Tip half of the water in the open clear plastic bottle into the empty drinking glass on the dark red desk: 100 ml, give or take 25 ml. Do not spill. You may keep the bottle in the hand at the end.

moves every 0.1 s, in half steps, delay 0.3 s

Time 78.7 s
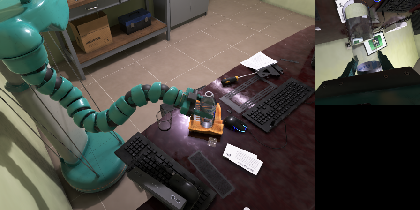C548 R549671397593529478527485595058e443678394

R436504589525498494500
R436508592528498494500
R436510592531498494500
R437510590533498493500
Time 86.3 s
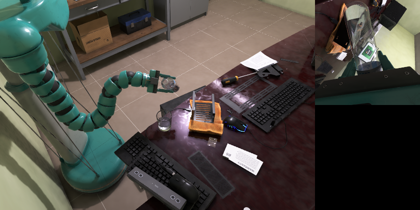C548 R512682449597525498519436574058e422707426

R499484501465500510500
R499486499463500511500
R497490497463500508500
R497492500466500508500
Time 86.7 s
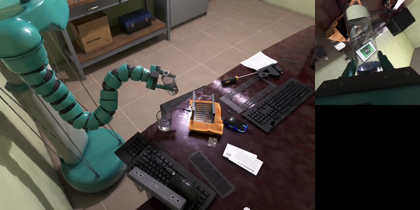C548 R512678449595530490522461589058e428699427

R497494500470500507500
R499494501479500504500
R497496500486500503500
hold
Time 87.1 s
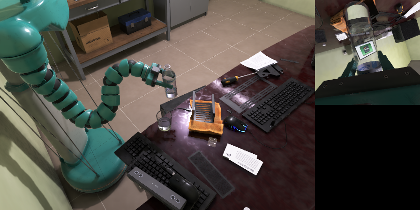C548 R512677448592533481524488596058e432693427

hold
hold
hold
hold
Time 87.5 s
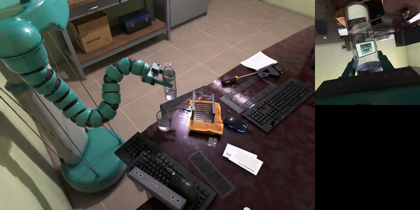C548 R512676448592533477524500597058e433690426

hold
hold
hold
hold
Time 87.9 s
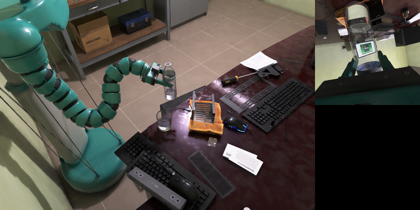C548 R512676448592533477524500597058e433690426

hold
hold
hold
hold
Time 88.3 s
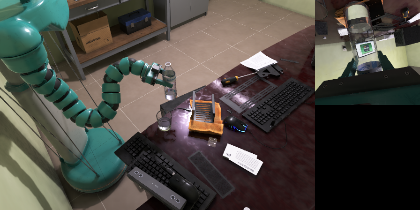C548 R512676448592533477524500597058e433690426

hold
hold
hold
hold
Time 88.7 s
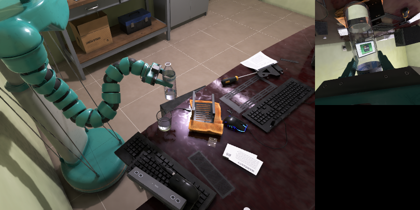C548 R512676448592533477524500597058e433690426

hold
hold
hold
hold
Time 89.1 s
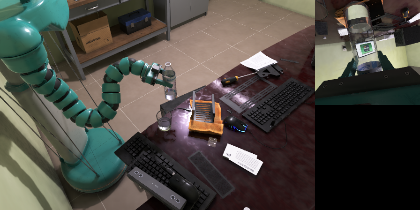C548 R512676448592533477524500597058e433690426

hold
hold
hold
hold
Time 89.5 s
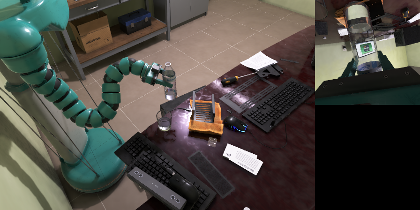C548 R512676448592533477524500597058e433690426

hold
